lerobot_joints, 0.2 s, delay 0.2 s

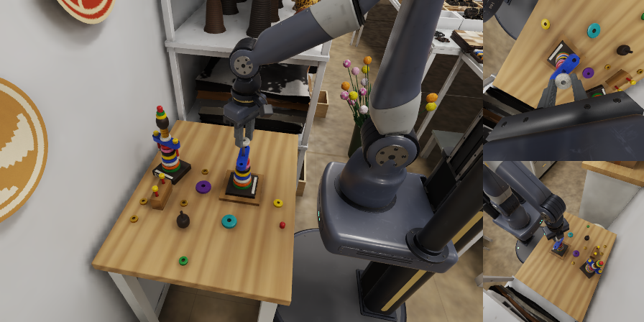R joints 2 17 105 0 59 28, 406 -13 200, 0 0 -100, 50 87 0, 30. Torso joints 471. Base. Camera 310 577 677, 12 -72 -68, -98 -19 2
{"j1.pos": 2.2, "j2.pos": 16.5, "j3.pos": 104.9, "j4.pos": -0.1, "j5.pos": 58.6, "j6.pos": 27.9, "grip.pos": 27, "t1.pos": 471.5, "forward.pos": 0.0, "left.pos": 0.0, "turn_left.pos": 0.0}

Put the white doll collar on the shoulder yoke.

{"j1.pos": 2.2, "j2.pos": 20.9, "j3.pos": 107.8, "j4.pos": -0.1, "j5.pos": 51.2, "j6.pos": 27.9, "grip.pos": 19, "t1.pos": 471.5, "forward.pos": -0.2, "left.pos": 0.0, "turn_left.pos": 0.0}
